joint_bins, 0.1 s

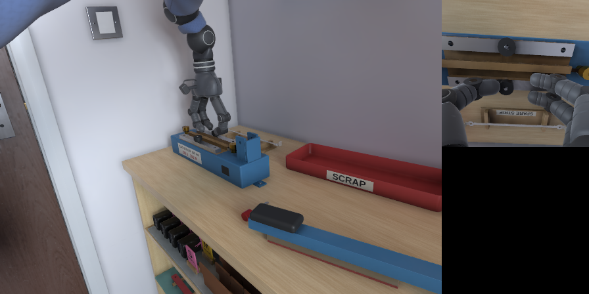R joints 123 6 -118 95 -63 31 92, 745 113 81, 0 0 -100, 6 100 0, 43, tips 0 -35 159, 15 31 160, -15 31 160. Torso joints 458. Camera 264 -569 339, 56 75 -35, 78 -62 -10

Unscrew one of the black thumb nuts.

128 128 128 128 128 128 128 66 128 129 128 128 128 128 128 128 128 128
